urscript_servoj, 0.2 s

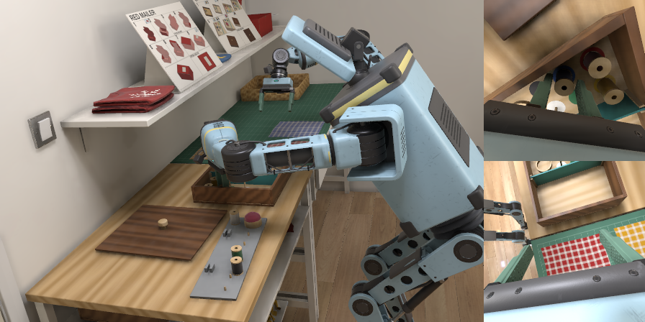R joints -14 125 48 93 145 -71 -72, 529 -278 212, -2 56 -83, 100 4 0, 110. L joints 118 22 -87 79 -95 90 -74, 595 112 46, 1 -1 -100, 76 -65 1, 38. Torso joints 307. Base. Camera -147 1464 749, 41 -83 -37, -91 -40 -11
servoj([-0.2512, 2.1795, 0.8355, 1.6177, 2.5268, -1.2334, -1.2559]) # right
rq_move(0) # right
servoj([2.0672, 0.3923, -1.5130, 1.3744, -1.6559, 1.5701, -1.2952]) # left
rq_move(166) # left
set_torso([0.307])
set_base([0.000, 0.000, 0.0000])

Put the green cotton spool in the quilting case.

servoj([-0.2525, 2.1799, 0.8352, 1.6173, 2.5268, -1.2326, -1.2565]) # right
servoj([2.1184, 0.3927, -1.5096, 1.3762, -1.6140, 1.6033, -1.2929]) # left
